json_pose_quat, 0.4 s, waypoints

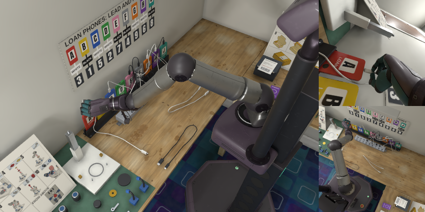R 653 436 177, 95 19 -24, -15 97 18, 0, tips 15 42 108, 18 54 110, 6 43 74, -10 40 66, -21 39 60. Base. Camera -175 811 1168, 45 -47 -76, -72 -69 0
{"arm": {"position": [0.653, 0.436, 0.177], "rotation": [0.603, -0.003, 0.789, 0.118], "gripper": 0.000, "thumb": [0.015, 0.042, 0.108], "index": [0.018, 0.054, 0.110], "middle": [0.006, 0.043, 0.074], "ring": [-0.010, 0.040, 0.066], "little": [-0.021, 0.039, 0.060]}, "base": [0.000, 0.000, 0.000]}

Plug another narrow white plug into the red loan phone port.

{"arm": {"position": [0.652, 0.435, 0.175], "rotation": [0.601, -0.007, 0.791, 0.114], "thumb": [0.018, 0.050, 0.102], "index": [0.020, 0.045, 0.104], "middle": [0.006, 0.043, 0.071], "ring": [-0.010, 0.040, 0.063], "little": [-0.021, 0.039, 0.057]}}
